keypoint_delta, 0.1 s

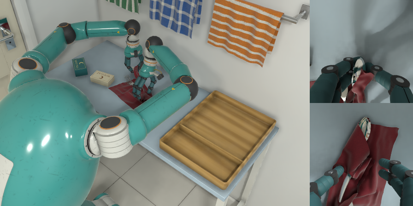R -44 937 1075, -20 95 -23, -62 -30 -72, 65, tips 0 -42 145, 12 40 147, -12 40 147. L -93 940 1253, 1 100 0, 93 0 36, 0, tips 0 13 145, 12 -4 146, -12 0 145. Base. Camera 966, 1 68 73, 100 -1 0

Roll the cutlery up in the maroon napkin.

R501506501500502499494496493t500496501i500500500m500500500 L498501506t500479489i500517491m500513493 B500500500
